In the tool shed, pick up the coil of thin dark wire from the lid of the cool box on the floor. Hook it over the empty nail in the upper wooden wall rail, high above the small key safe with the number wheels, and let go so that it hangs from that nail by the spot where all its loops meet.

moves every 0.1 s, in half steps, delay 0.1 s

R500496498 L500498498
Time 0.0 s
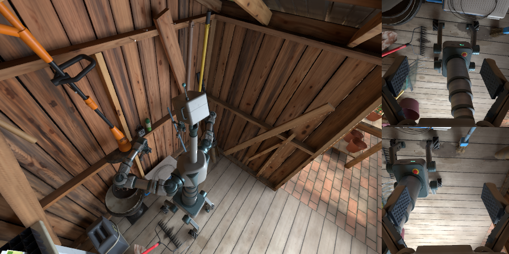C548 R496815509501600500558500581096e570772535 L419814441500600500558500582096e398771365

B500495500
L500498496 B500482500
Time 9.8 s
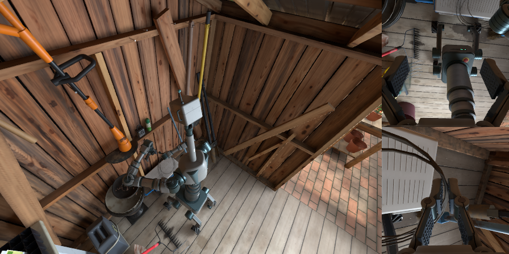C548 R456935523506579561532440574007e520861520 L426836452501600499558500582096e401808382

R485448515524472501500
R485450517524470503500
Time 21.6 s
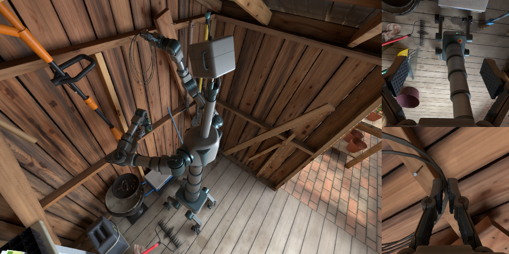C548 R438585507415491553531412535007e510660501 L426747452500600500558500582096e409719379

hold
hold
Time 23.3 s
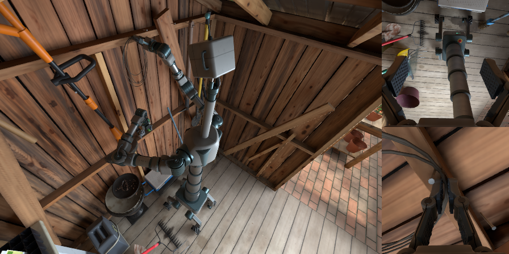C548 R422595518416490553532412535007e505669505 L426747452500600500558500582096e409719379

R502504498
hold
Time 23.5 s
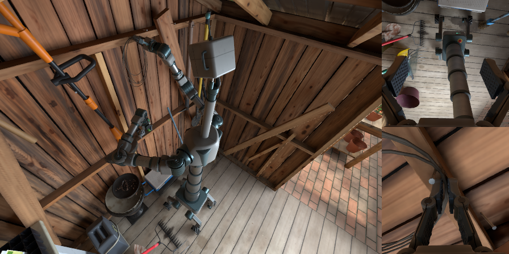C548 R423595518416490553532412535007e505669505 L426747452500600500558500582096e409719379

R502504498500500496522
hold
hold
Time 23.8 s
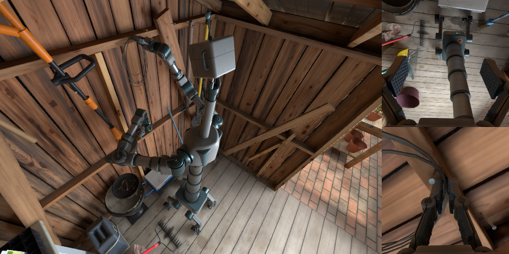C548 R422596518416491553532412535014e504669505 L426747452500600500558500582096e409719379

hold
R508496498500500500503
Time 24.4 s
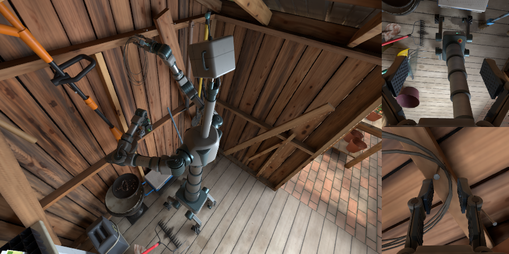C548 R426596516416491553531412535042e505670507 L426747452500600500558500582096e409719379

R575518463e517518535
R583530463498500500521
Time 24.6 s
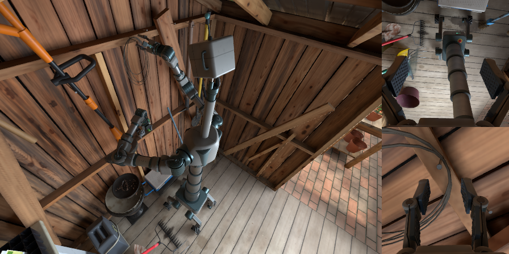C548 R432598512416491553531412535057e507672511 L426747452500600500558500582096e409719379

R585538467
R579540471500500498512
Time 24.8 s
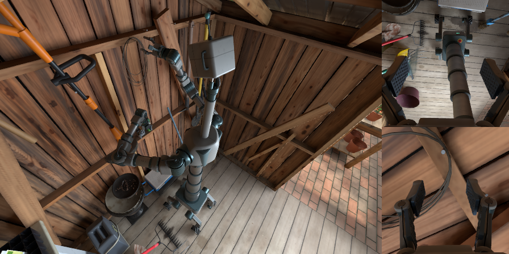C548 R439601509416491553532412535064e508673513 L426747452500600500558500582096e409719379

R561532476500500498500
R541522484
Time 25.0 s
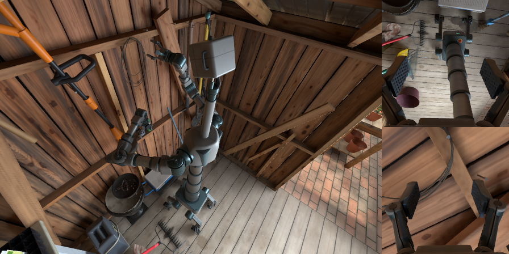C548 R448605506416491553532412535077e510676516 L426747452500600500558500582096e409719379

R520508491
R508500496
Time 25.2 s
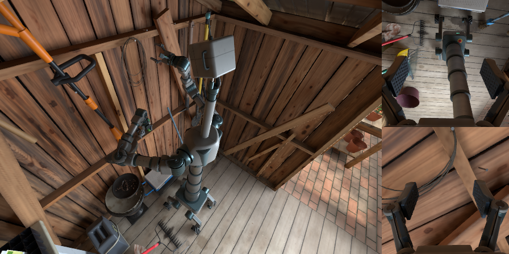C548 R452608504416491553532412535076e511677518 L426747452500600500558500582096e409719379

hold
R502498498
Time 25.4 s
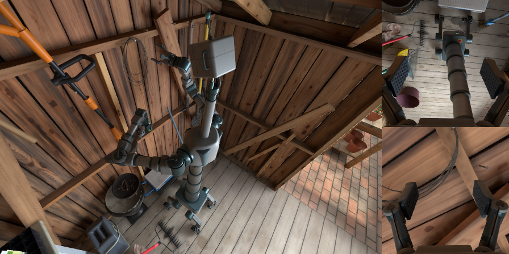C548 R453608504416491553531412535076e511677518 L426747452500600500558500582096e409719379

hold
hold
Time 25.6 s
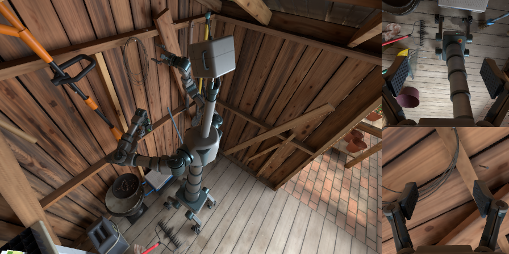C548 R453609504416491553531412535076e511677518 L426747452500600500558500582096e409719379

hold
R502498496
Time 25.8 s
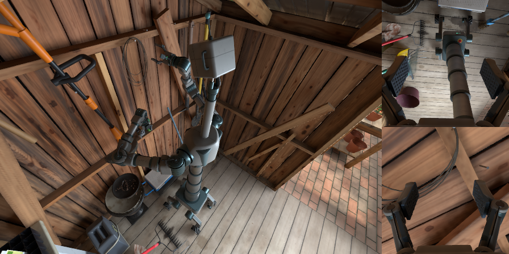C548 R453609504416491553531412535076e511677518 L426747452500600500558500582096e409719379

hold
hold
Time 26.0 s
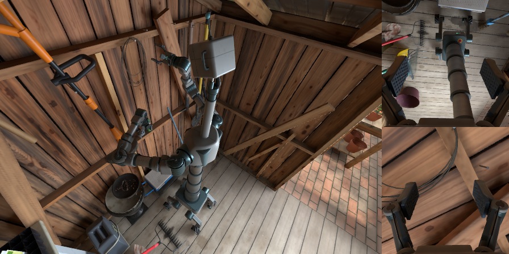C548 R453609504416492553531412535076e511677518 L426747452500600500558500582096e409719379

hold
hold
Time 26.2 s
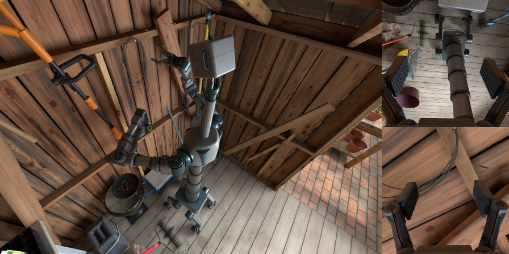C548 R452609504416492553531412535076e511677518 L426747452500600500558500582096e409719379

hold
hold
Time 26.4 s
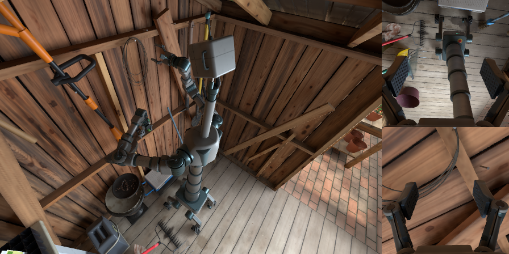C548 R452609504416492553531412535076e511677518 L426747452500600500558500582096e409719379

hold
hold
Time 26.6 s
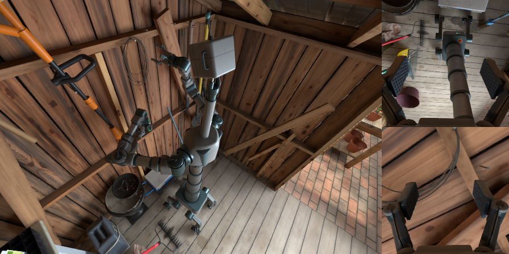C548 R452609504416492553531412535076e511677518 L426747452500600500558500582096e409719379

hold
hold
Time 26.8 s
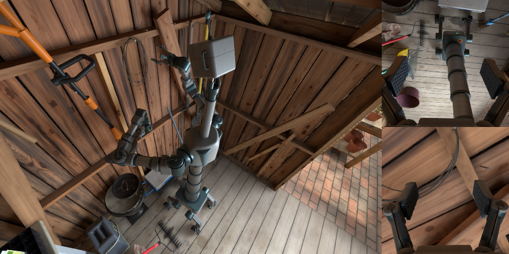C548 R452609504416492553531412535076e511677518 L426747452500600500558500582096e409719379

hold
hold
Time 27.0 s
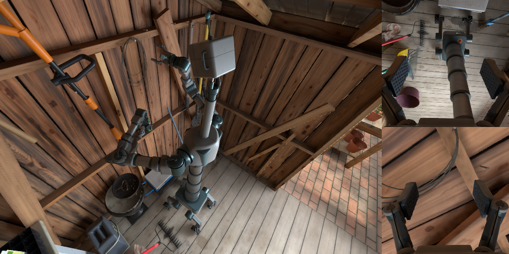C548 R452609504416492553531412535076e511677518 L426747452500600500558500582096e409719379

hold
hold
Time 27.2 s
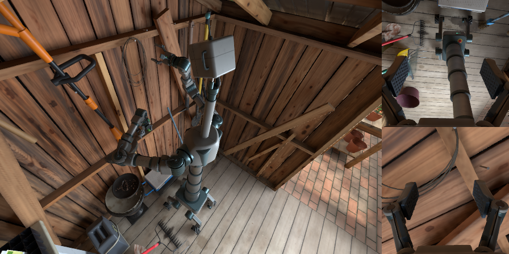C548 R452609504416492553531412535076e511677518 L426747452500600500558500582096e409719379

hold
hold
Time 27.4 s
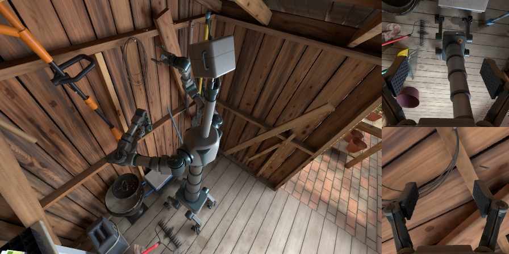C548 R452609504416492553531412535076e511677518 L426747452500600500558500582096e409719379

hold
hold
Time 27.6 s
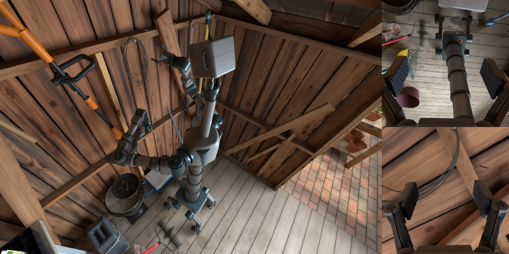C548 R452609504416492553531412535076e511677518 L426747452500600500558500582096e409719379

hold
hold
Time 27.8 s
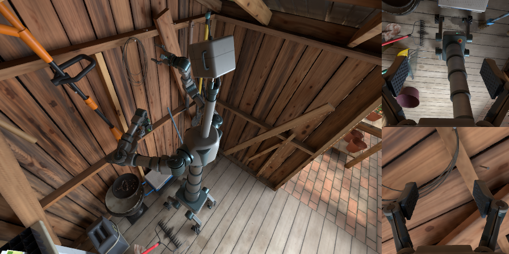C548 R452609504416492553531412535076e511677518 L426747452500600500558500582096e409719379

done
